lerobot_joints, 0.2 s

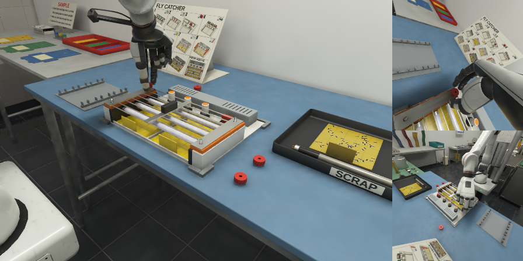R joints -9 6 115 25 35 -64, 593 164 87, -1 -2 -100, 79 62 -2, 35, tips 21 38 176, 34 94 178, 9 95 177, -14 57 94, -30 55 85. Torso joints 416. Base. Camera 77 -471 380, 66 55 -50, 65 -76 1
{"j1.pos": -8.9, "j2.pos": 6.4, "j3.pos": 115.4, "j4.pos": 25.5, "j5.pos": 34.8, "j6.pos": -64.3, "grip.pos": 26, "thumb_x.pos": 21.4, "thumb_y.pos": 38.2, "thumb_z.pos": 176.3, "index_x.pos": 33.8, "index_y.pos": 94.4, "index_z.pos": 178.1, "middle_x.pos": 8.6, "middle_y.pos": 95.2, "middle_z.pos": 177.4, "ring_x.pos": -14.0, "ring_y.pos": 57.1, "ring_z.pos": 93.7, "little_x.pos": -30.1, "little_y.pos": 55.1, "little_z.pos": 84.6, "t1.pos": 416.3, "forward.pos": 0.0, "left.pos": 0.0, "turn_left.pos": 0.0}

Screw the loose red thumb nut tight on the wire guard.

{"j1.pos": -6.0, "j2.pos": 9.8, "j3.pos": 111.3, "j4.pos": 29.7, "j5.pos": 45.9, "j6.pos": -86.1, "grip.pos": 26, "thumb_x.pos": 20.6, "thumb_y.pos": 38.7, "thumb_z.pos": 176.3, "index_x.pos": 33.8, "index_y.pos": 93.9, "index_z.pos": 178.1, "middle_x.pos": 8.6, "middle_y.pos": 95.1, "middle_z.pos": 177.4, "ring_x.pos": -14.1, "ring_y.pos": 57.3, "ring_z.pos": 93.5, "little_x.pos": -29.7, "little_y.pos": 55.0, "little_z.pos": 84.7, "t1.pos": 416.3, "forward.pos": 0.0, "left.pos": -0.1, "turn_left.pos": 0.0}
